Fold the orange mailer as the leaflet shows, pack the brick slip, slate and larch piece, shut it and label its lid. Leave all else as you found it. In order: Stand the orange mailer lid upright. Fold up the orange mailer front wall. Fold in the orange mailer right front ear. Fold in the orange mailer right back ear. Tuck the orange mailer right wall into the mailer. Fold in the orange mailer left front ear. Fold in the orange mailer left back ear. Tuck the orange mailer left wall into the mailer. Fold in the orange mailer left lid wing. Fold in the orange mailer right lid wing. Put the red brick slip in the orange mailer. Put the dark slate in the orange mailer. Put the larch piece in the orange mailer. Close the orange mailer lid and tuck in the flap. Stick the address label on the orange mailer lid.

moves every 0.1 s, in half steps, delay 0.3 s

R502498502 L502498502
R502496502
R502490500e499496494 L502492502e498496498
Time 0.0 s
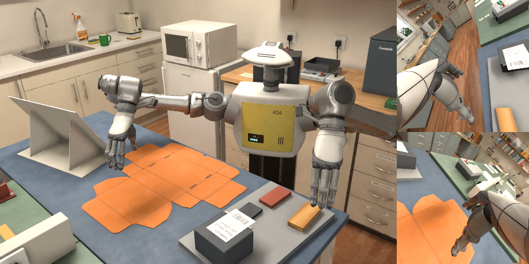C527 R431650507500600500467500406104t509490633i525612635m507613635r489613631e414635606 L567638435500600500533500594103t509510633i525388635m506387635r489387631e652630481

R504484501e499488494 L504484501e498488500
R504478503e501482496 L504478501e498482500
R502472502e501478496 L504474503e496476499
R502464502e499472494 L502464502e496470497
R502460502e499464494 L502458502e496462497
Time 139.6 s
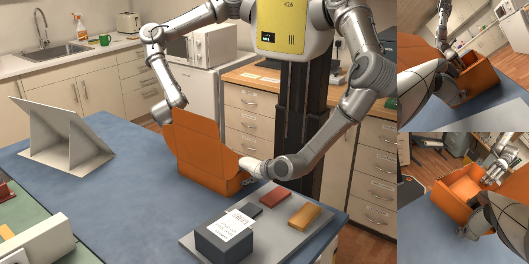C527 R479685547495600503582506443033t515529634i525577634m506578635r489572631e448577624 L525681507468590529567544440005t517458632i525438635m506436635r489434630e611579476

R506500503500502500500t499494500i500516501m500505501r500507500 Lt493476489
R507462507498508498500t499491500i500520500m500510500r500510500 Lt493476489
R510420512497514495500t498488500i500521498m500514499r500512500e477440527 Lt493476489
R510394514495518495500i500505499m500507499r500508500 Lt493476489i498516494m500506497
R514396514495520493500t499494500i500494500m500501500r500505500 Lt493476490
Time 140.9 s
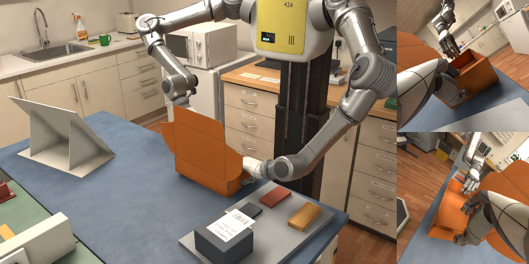C527 R490661549501600499551499414066t512511634i525594635m507591635r488591631e445578645 L525681507467590530567544440004t517457632i525437635m506437635r489435630e611579476

R544490501496540499500 Lt492476489
R544490501496538499500 Lt492476489
R544492501496538499500 Lt491476489
R545494497496538499500 Lt491476489
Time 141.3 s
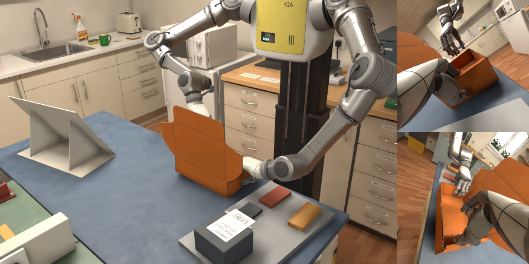C527 R499659548501600496525496403065t512510634i524592635m507591635r489591631e453596652 L525681507467590530567544440004t517457632i525437635m506437635r489435630e611579476

R558500479500534500500 Lt491476489
R572510459504530501500 Lt491476489
R577514448506528501500e570566404 Lt491476489
R578512446506528501500e573554402 Lt491476489
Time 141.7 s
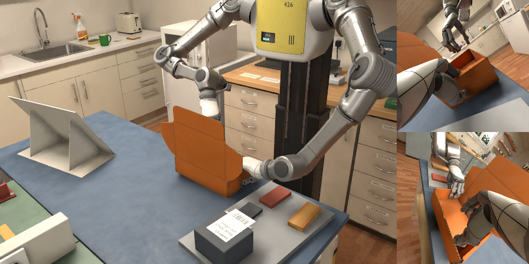C527 R508657548501600493497493400065t512510634i524592635m507591635r488591631e463612649 L525681507467590530567544440004t517457632i525437635m506437635r489435630e611579476

R577512448506526501500 Lt491476489
R575514451506524501500 Lt491476489
R559518461504516501500 Lt491476489
R537520474 Lt491476489
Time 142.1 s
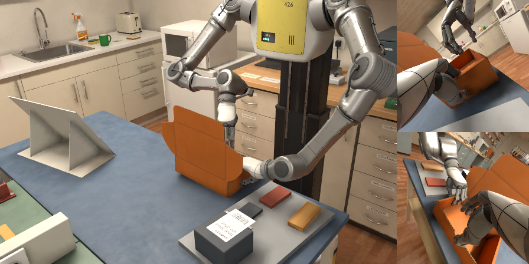C527 R524660537500600498476498403065t512510634i524592635m507591635r488591631e478625630 L525681507467590530567545440004t517457632i526437635m506437635r489435630e611579476

R516514488 Lt491476489
R504504499 Lt491476489
Lt491476489
Lt491476489
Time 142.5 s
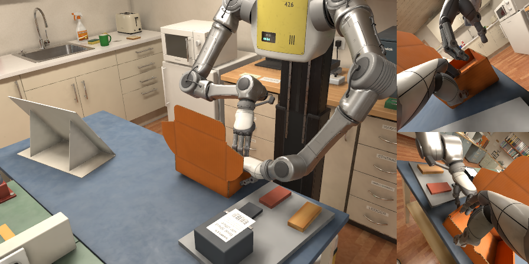C527 R535664529500600500467500406065t512510634i524592635m507591635r488591631e488629621 L525681507467589530567545440004t517457632i526437635m506437635r489435630e611579476

Lt491476489
Lt491476489
Lt491476489
R499498504 Lt491476489
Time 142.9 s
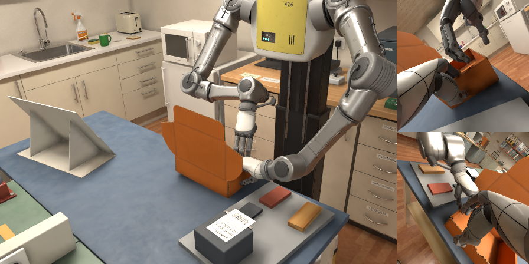C527 R535664529500600500468500405065t512510634i524592635m507591635r488591631e489629621 L525681507467590530567545440004t517457632i526437635m506437635r489435630e611579476

Lt491476489
Lt491476489
Lt491476489
Lt491476489
R499498504500498500500 L502502502495500495500t491476489
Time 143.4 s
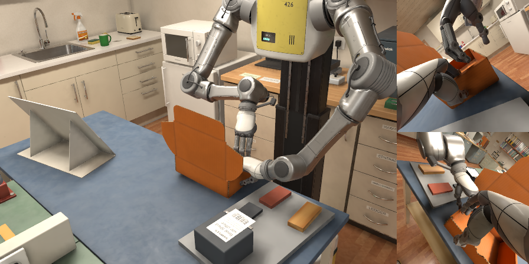C527 R535664529500600500468500405065t512510634i524592635m507591635r488591631e488629621 L525681507467589530567545440004t517457632i526437635m506437635r489435630e611579476

R501500506500496500500 L499502504486500486500t491476489
R503502507500496500500 L499502504481500479500t491476489
R503502507500496500500 L499504504480500476500t491476489i497517493
R501502506500494500500 L500506502480498476500t491476490
R503502507500494500500 L500506502478498476500t491476490
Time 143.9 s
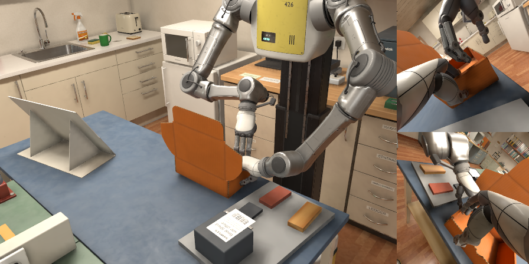C527 R535665530500600500469500405065t512510634i524592635m507591635r488591631e488629622 L525681507475594523570534437004t518457632i526437635m506437635r489436630e608575475

R503504505500494498500e488494502 L500508502478500476500t491476489
R501504504500494498500 L502510502480500476500t491476489r500504498
R499504504 L502512500481500479500t491476488
R499506504502498500500 L502514498484500483500t491476488
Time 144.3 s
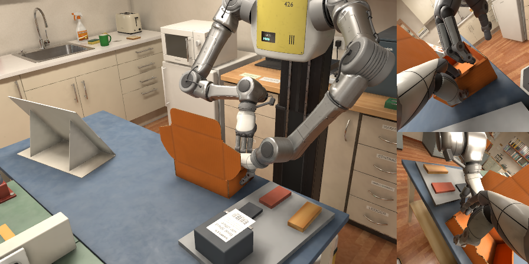C527 R536665531500600500473500404065t512510634i524592635m507591635r488591631e487628623 L525681508490599509574513434003t517457632i526437635m506437635r489437629e601567475

R500510502504500499500 L504518499488500488500t491475488r500502500
R500510500504500499500 L505520497489500490500t492475488r500501500
R500512500506500499500 L505522497492500489500t503472487i496519493m500508497r499498502
R498516502506500499500i501500500 L505526497492500489500t503472487i496519492
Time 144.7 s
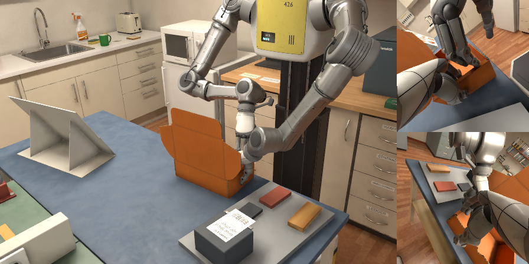C527 R535667531500600501475501403065t512510634i524591635m507591635r488591631e486628623 L525681508501600498574498433003t517458632i526438635m506438634r489438628e593562476

R498520502508500499500 L505528497490500488500t503472487
R498524502509500497500 L504530499490500488500t503472487r500501500
R498526502 L505532497491500490500t503472487
R497526504510500500500i502500501 L507530495t503471486
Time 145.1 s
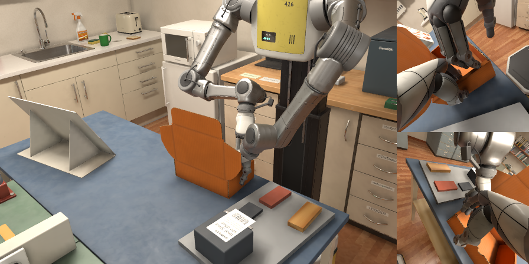C527 R535667531501600503475503403065t512510634i524591635m507591635r488591631e486628622 L524681508508599493574490434003t517458632i525438635m506438634r488436630e587559478

Lt503470486r500501500
R500526502510500500500i501500502 Lt503470486
Ri501500502 Lt503470486
Lt503470486r500501500
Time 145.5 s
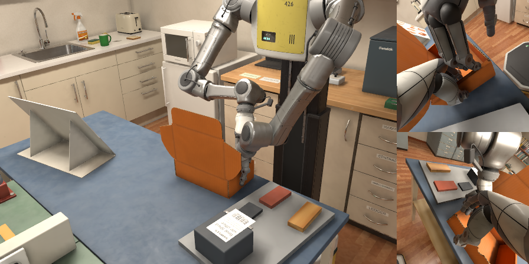C527 R535667531501600503475503403064t512510634i525591634m507591635r488591631e486628622 L524682508511599490574485434003t517459633i525439634m506439633r489438630e583558479

L507524495497502495500t501484494i498509497m500503499
Ri501502501 L507522497t500499500i500501500m500501500r500499500
L505518497t500501500i500499500m500499500
L502508498m500499500r500498500
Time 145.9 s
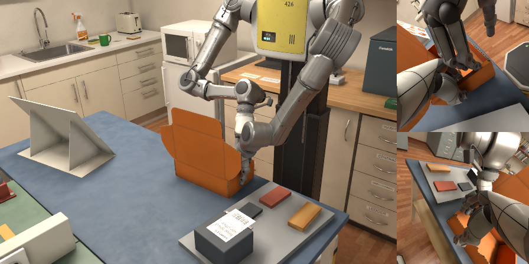C527 R535667531502600502475502403064t512510634i525590635m507591635r488591631e486628623 L524682508511599489573484434003t517459633i525439634m506439633r489439630e582557480

L502496500i500500499m500499500r500498500
Ri501504501 L500492502t500501500i500500499m500499500r500498500
R499512506508502501500i501505501 L498480502500498502500t500503500i500497500m500497500r500496500
R495482505500502502500 L498464500503498505500t499508500i500492500m500492500r500492501
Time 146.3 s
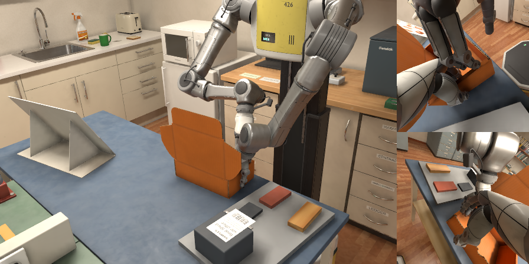C527 R535667530502600502476502403063t512510634i525588635m507591635r488591631e485628623 L524684508513599489573483434008t517461633i525437635m506438633r488437630e582558480

R471468505497502504500t501503500i499497500m500496500r500496500e475482504 L499456496507498507500t498510500i500492501m500492501
R431472511500502502500t501507500i499492499m500493500r500493500e450468520 L499452496507498507500t499507501
R402486518504502501500t502510500i499492499m500490500r500490500e437460540 L500450498509498510500m500498501r500498501
R389494522504502499500t502511500i500493500m499490500r500489500e437458549 L504448503512500512500t500500501m500499501
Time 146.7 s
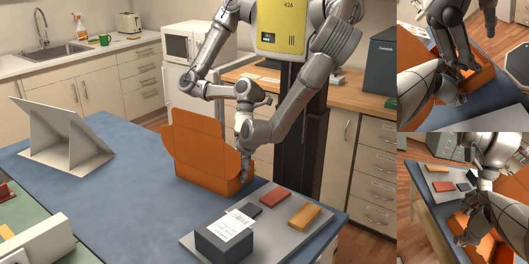C527 R532664531500600500474500403064t512511634i526592636m507590635r489591631e484627624 L524678508510599491574487434021t516468633i525430635m507430634r488429630e585554478

R385496520504502499500t502510500i500492500m499492500r500489500e439456549 L507446505513500518500
R389496521504502499500t502509500i500489500m500489500r500489500e444454548 L506448499515500519500
R413510512502506498500t501509500i500489500m500495500r500496500 L513460494513494518500t500497500i500502500m500502500r500503500
R450538498502510500500t500502500i500495500m500495500r500496500 L520480487509480518500t501492498i499503499
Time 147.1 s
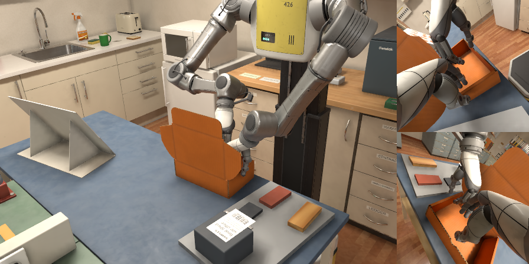C527 R510662535501600502474502404040t514523634i525581636m507578635r489578631e471619634 L523666507501600499576498435027t515471634i525428635m507428635r488427631e595549475

R480558489500514502500t500503500i500496500 L531496481508470515500t500499500i499500500m500501500r500501500
R492562485500514502500m500498500 L536498476508466515500t500497500i499501500m500501500r500501500
R490568484500512502500t501512497i499492498m500497499 L536496477505466517500t500490498i499505499m500503499
R488574486t500501500i500499500m499500500e526522490 L534498479505466517500t500501500i500501500m500501500
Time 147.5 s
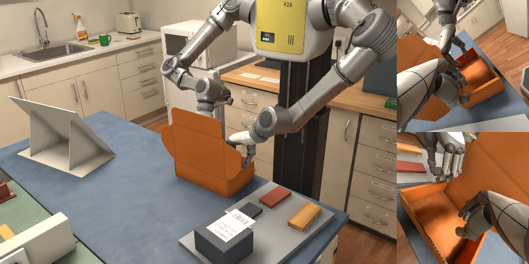C527 R497668535502600504468504405026t515529634i525572636m507570635r489571631e469618639 L526661505489599505582512445020t516466633i525431635m507430635r488430631e615556471

R491568490t500504499i500497499m500498499e520516491 L532498479505466517500i501499501
R494552497498500500500t499496502i500503501m500501501 L530498479503464517500
R500532502m500501500 L531500481503464517500
R501516504 L533500481505466517500
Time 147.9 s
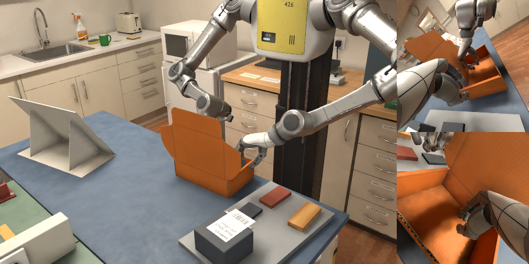C527 R495683532501600504463504407018t516534633i525568635m506569635r489570631e474622637 L533660500476597506591524467018t516465633i524432635m507431635r488430631e642575476

Ri500505501m500503501 L532500479506466515500
Rt499497500 L528500478506464515500
Rt499496500i501506501m500503501 L510500465503474509500
Ri501506502 L479498442501492496500
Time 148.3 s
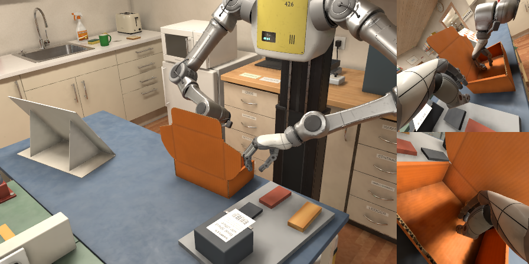C527 R495685531501600503463503407017t516534634i524566634m506568634r489570631e475623637 L539658495465594502593535491021t516468634i525430636m507431635r488430631e662592489

R501514504t499495501i501507503m501503502 L450492423500504488500
Rt499497501i501506502 L441490413501508484500
Rt500504500i500503501m500501501 L439488450499508484500t499504500i500496499m500496500r500495500
Rt501510498i500500499m500499500 L431488511498508488500t499505500i500495499m500494500r500494500
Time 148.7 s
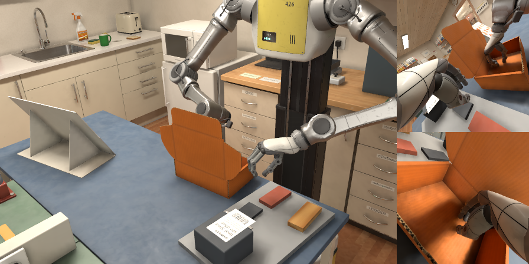C527 R495685531501600503463503407018t516533634i524566634m506568634r489570631e475623637 L536658484465594500594535500021t515468634i525430636m507431635r488430631e659592488

Rt501508498i500501500 L451494555499508496500i500496500
Rt500505499 L495498556499508506500
Rt500503499i500502501m500500501 L531502544502508512500
Rt500502500 L545504538501508516500
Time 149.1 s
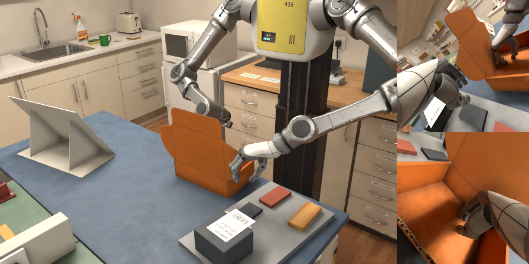C527 R495685531501600503463503407017t516534634i524566634m506568634r489570631e475623637 L523657482472596502596528494030t515473634i525426635m507426635r488425631e643583479

Rt500501500m500501501 L534508538501508518500
L516510539503508521500
Ri501503501 L504508539505508521500
Rt500499500 L500508538504506523500
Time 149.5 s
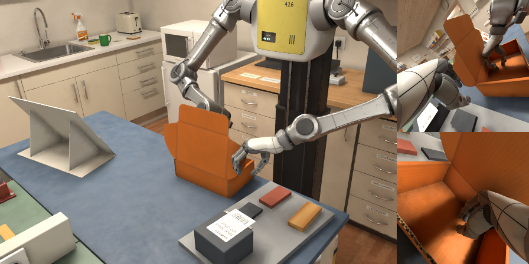C527 R495685531501600503463503407016t516535634i524566634m506568634r489568631e475623637 L530657490463593504592537489032t515473634i525424636m507425635r488425631e653590485

L492506539502504523500
Ri500504501m500502501 L484506538502502523500
Ri500503501m500501501 L474504536502498523500i501498500
Rt500503500i500502501 L470504536503496521500i501497500
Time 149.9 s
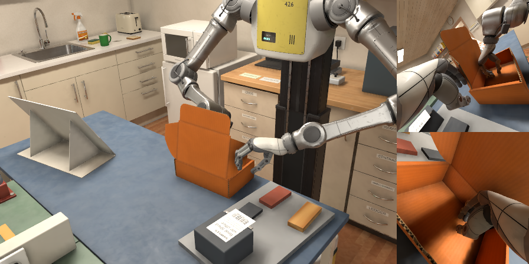C527 R495685531501600503463503407016t516535633i524565634m506567634r489568631e475623637 L529659497449586508585551486031t515473634i524427635m507425635r488425631e658601493

Rt500504500i500501501m500500501 L470504536503494519500
L470502536501490516500i501496501
L468502537500486514500i500499500
Rt500502500m500501501 L468502535500484512500m501496501
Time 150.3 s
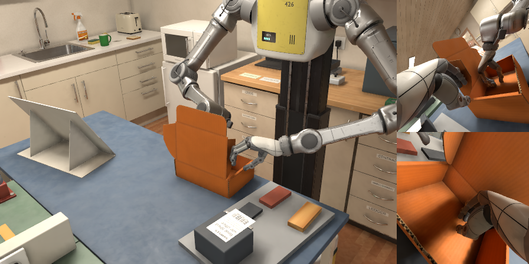C527 R495685531501600503463503407016t516535633i524566634m506567634r489569631e475623637 L525659503438578509577562489030t515473634i525426635m506427634r488425631e658612501

Rt500501500i500502501 L467502529500484510500i499501500m501496502
Rt499500500i501503501m500502501 L467502519499484506500i500501500m500496501
Rt500499500 L466502511500484502500m500496501
L466500509500482500500
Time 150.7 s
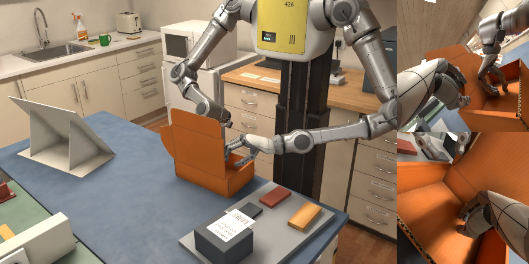C527 R495685531501600503463503407015t516535634i524565634m506567634r489570631e475623637 L517659510430571502571570498031t515473634i525424635m507426635r488425631e655631521

Rt500499500 L482500501m500501500
Rt500499500 L511498492498504500500r500497501
Ri500504501 L533498483500514500500r500497501
L542498476500516500500r500497501
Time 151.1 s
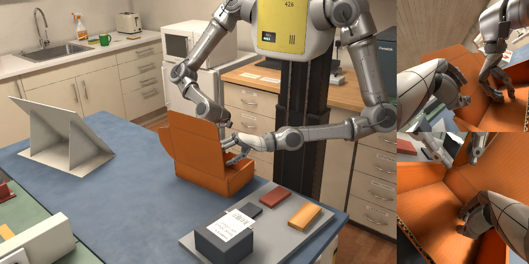C527 R495685531502600503463503407016t516535634i524565634m506567634r489570631e475623637 L511659512429570495570571505033t515473634i525425635m507423636r489427631e649639533

L543498471501514494500r500497501
Rt500498500 L543494462500512486500r500500499
Rt500499500 L544492456499508480500r500501499
Ri500503501 L544492452500508478500
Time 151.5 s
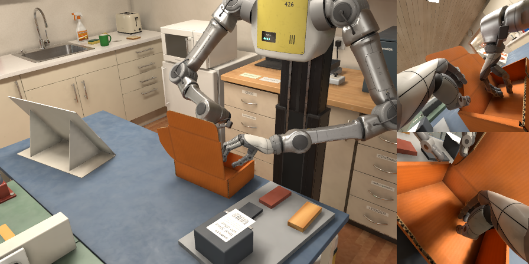C527 R495685531501600503463503407016t516534633i524565634m506567634r489570631e475623637 L519659507430571501571570498032t515473634i525425635m507425635r489423632e656629519

Rt500503500i500502501m500501501 L536494463501506484500
Rt500506499i500500501 L517496481
R501514506t500506499
Rt500505499 L500500502498500498500
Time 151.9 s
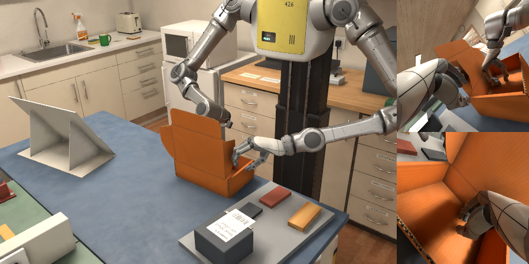C527 R495685531501600503463503407016t516534633i524565634m506567634r489570631e475623637 L528658498440580505580560494032t515473634i525425635m507425636r489424631e662613503

Rt499500500i500502501
Rt499493502i501507502m500504502 L500498502
Ri501508502m501505502
Rt499493502i501509502m501506502
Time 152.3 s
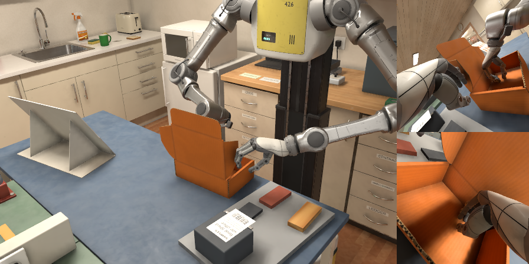C527 R495685531501600502463502407010t517539633i524564634m506566634r489570631e475623637 L529658497441581504581559493032t515473634i525425635m507425636r489424631e662612502

Rt499492501i501509502
Rt498491502i501510503m500506503 L498500502
Rt498490502i501511503m500506503
Rt498491502m500507503
Ri502512503 L498498502
Rt498491502i502513503
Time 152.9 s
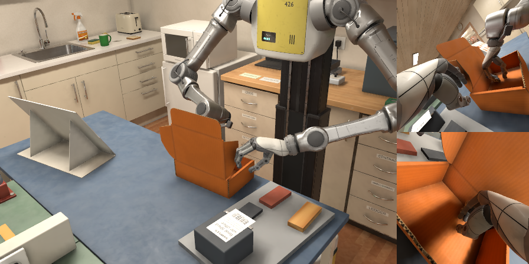C527 R495685531501600502463503407015t516535633i524565634m506567634r489570631e475623637 L529658498441581504581559493032t515473634i525425635m507425636r489424631e662612502

R501512506m501507503
R505492509i502514503m501507503
R508468513
R510448514t500502499i501504501m500502501
R511438518500498500500t501505499i499493499m499496499 L503498507500500498500i500501500m500502500r500501500
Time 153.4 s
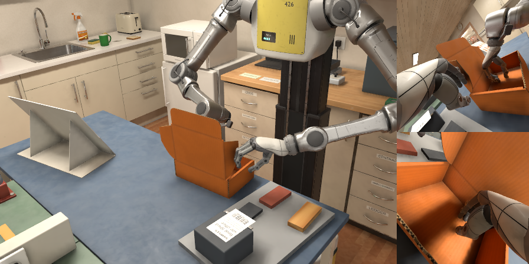C527 R495685531501600503463503407024t515529635i525569635m507570635r489570631e475623637 L529658498441581504581559493032t515473634i525425635m507425636r489424631e662612502

R510436528500490500500t501506499i499491498m499495498e466468511 L514498529500494490500t501496500i500504500m500505499r500504500
R506432535500480500500i499492498 L525498549501488482500m500505499
R501430541500476500500 L529498561500484476500i500504500m500504500r500504500
R495434544500476500500 L527496561500484474500t500499500i500501500m500500501r500503500
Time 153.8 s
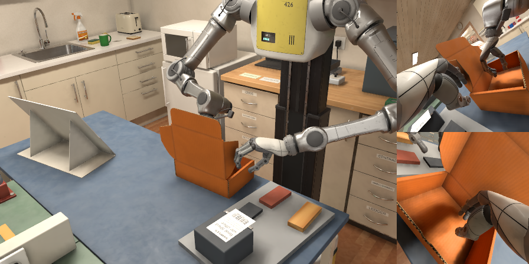C527 R497673535501600503465503406026t515530635i526573636m506571636r489570631e470620640 L530658499444583504583556495030t515473634i525426635m507427635r489425631e663612503

R478458549492478501500 L527498559500484474500t501489497i499507498m500503499
R459480554482482501500 L521498556500484474500t500501500i500501500m500501500r500500501
R450492561476484500500 L488500547502482474500t499500500r500500501
R447494562473484502500 L451504537504478474500t500493498i499503499m500503499
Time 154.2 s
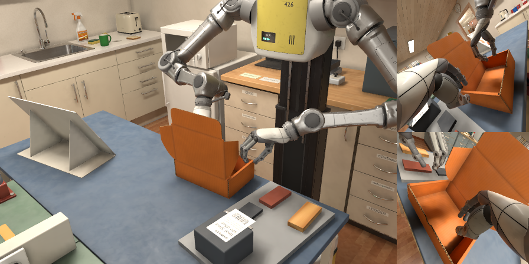C527 R495660544500600500481500402022t515532635i525569635m506570636r489570631e462610649 L536658511460592498591540505021t516468633i525431635m507430635r489430631e667617511

R448498560473482502500 L430506531506476475500t500502501i500499500m500499500r500501500e383550499
R446498558473482502500 L428504529506476475500t499500500i500501500m499500500
R448496558473484502500 L430504529506476475500t499506502i501496501m500498501
R448496556474484500500 L432504530506476475500i500498501
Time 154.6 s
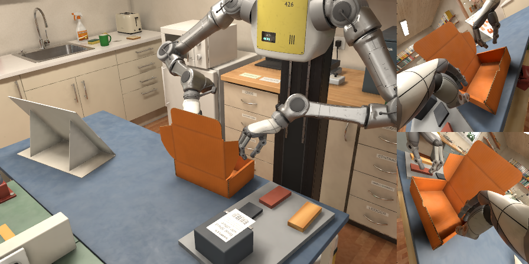C527 R485659555500598482494482402022t515532635i525569635m506570636r489570631e461604673 L530660519478597497595523521013t517463632i524434634m507433634r489430632e652627514

R442498531480484499500 L432504530506476475500
R433502501486486500500 L435508526506476477500
R426504482490486500500 L454530509505480485500
R427502476492486499500 L477552490501484494500e470508520
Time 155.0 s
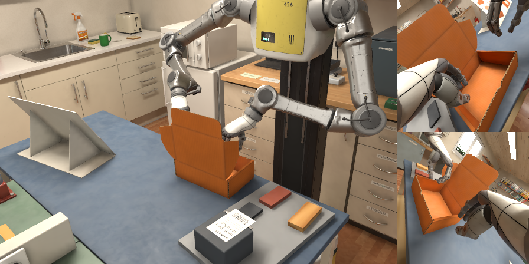C527 R473658565502594465505465406022t515532635i525569635m506570636r489570631e462596689 L516661525496600500592503539021t515468634i525430635m507431635r489430632e625633517

R432494459502488500500 L491562482500486500500e495510517
R435488441512490502500 L493562483500486502500e497510520
R430486432515492505500 L491570482
R436486431515492505500t500499500i500501500m500501500r500501500 L490574484
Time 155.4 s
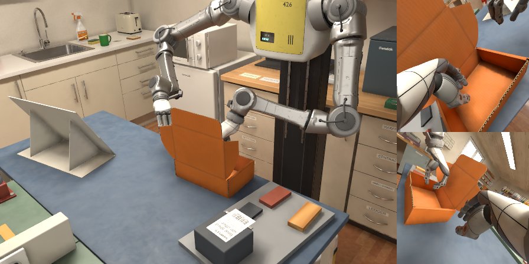C527 R458659559507592462515461409022t515532635i525569635m506570636r489570631e453586680 L508670525504600502586495550021t515469634i525430636m507431635r489430632e614636522

R492488434513490504500t499495500i500505500m500504500r500505500 L496562489
R550490443510490504500m500505500 L503540496
R565496484502492500500i500504500 L506520503
R548500526490494496500 Lr500499500
